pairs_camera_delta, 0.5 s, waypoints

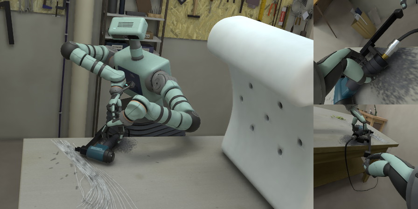R -180 59 1755, 31 95 9, -51 25 -82, 0, tips 28 65 80, 24 92 102, 4 33 54. L -181 146 1500, -13 92 36, 95 22 -22, 32, tips 13 -17 104, 17 -60 105, 4 -62 105. Camera 730, 13 -92 -36

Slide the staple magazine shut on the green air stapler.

R: position x=-1 y=+3 z=-10 thumb thumb_x=+0 thumb_y=+1 thumb_z=+0 index index_x=+0 index_y=+0 index_z=+0 middle middle_x=+0 middle_y=+0 middle_z=+0 | L: position x=+0 y=+0 z=+0 grip=-15 thumb thumb_x=+2 thumb_y=-25 thumb_z=-8 index index_x=+0 index_y=+17 index_z=-5 middle middle_x=+0 middle_y=+10 middle_z=-3
